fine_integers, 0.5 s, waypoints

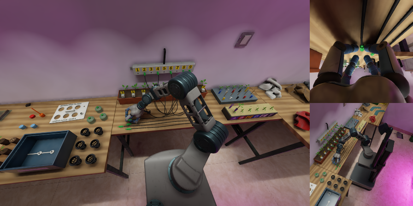R 467 292 31, -2 63 -78, -72 53 45, 29, tips 0 -24 157, 24 0 158, 0 24 157, -24 0 158. Base. Head -8 50. Camera 16 152 725, 64 -9 -77, -14 -99 0
46668,29171,3086,-10804,25337,9063,2854,0,-2366,15730,2396,0,15755,0,2388,15734,-2402,0,15777,0,0,0,-1405,8717

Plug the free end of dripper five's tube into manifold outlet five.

46572,29211,2792,-10788,25336,9061,2880,0,-2373,15728,2434,0,15723,0,2376,15764,-2413,0,15773,19,0,3,-1414,8707
